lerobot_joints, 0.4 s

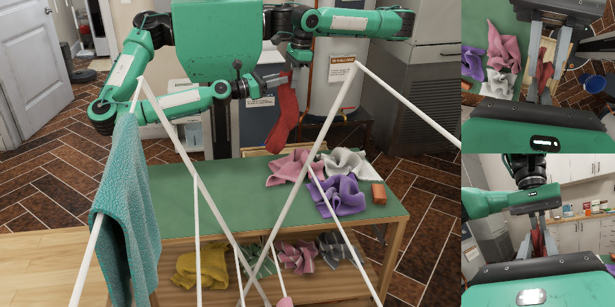R joints 61 23 -85 121 -165 0 -132, 362 189 1100, -11 98 14, 99 11 0, 26. L joints 92 65 -76 141 -76 91 -8, 361 226 1077, 1 -14 -99, -100 -8 0, 5. Torso joints 651. Base. Camera 1498 -81 1531, -85 7 -53, 10 99 -4
{"right_j1.pos": 61.2, "right_j2.pos": 22.5, "right_j3.pos": -85.4, "right_j4.pos": 121.4, "right_j5.pos": -164.8, "right_j6.pos": -0.4, "right_j7.pos": -131.5, "right_grip.pos": 23, "left_j1.pos": 91.9, "left_j2.pos": 65.1, "left_j3.pos": -76.1, "left_j4.pos": 141.3, "left_j5.pos": -76.4, "left_j6.pos": 91.2, "left_j7.pos": -7.9, "left_grip.pos": 4, "t1.pos": 651.2, "forward.pos": 0.0, "left.pos": 0.0, "turn_left.pos": 0.0}

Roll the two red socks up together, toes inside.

{"right_j1.pos": 61.2, "right_j2.pos": 22.6, "right_j3.pos": -85.4, "right_j4.pos": 121.6, "right_j5.pos": -164.8, "right_j6.pos": -0.3, "right_j7.pos": -131.5, "right_grip.pos": 11, "left_j1.pos": 92.0, "left_j2.pos": 65.0, "left_j3.pos": -76.0, "left_j4.pos": 141.1, "left_j5.pos": -76.2, "left_j6.pos": 91.4, "left_j7.pos": -8.0, "left_grip.pos": 6, "t1.pos": 651.2, "forward.pos": 0.0, "left.pos": 0.0, "turn_left.pos": 0.0}
